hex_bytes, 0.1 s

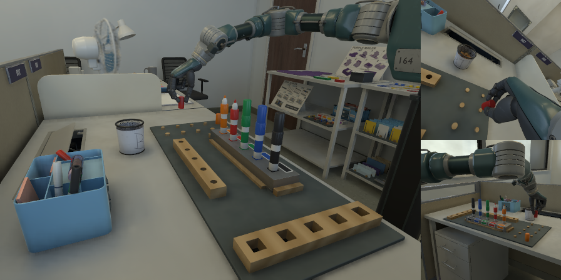R -92 182 851, -1 100 -1, -99 -1 -15, 12, tips 15 36 125, 23 62 124, 3 63 123, -10 40 66, -21 39 59. Base. Camera 304, 1 36 93, 100 -3 0

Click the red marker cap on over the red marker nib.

8CC77B783800800800FFF800800800800800800800800800800800800800800800800800800
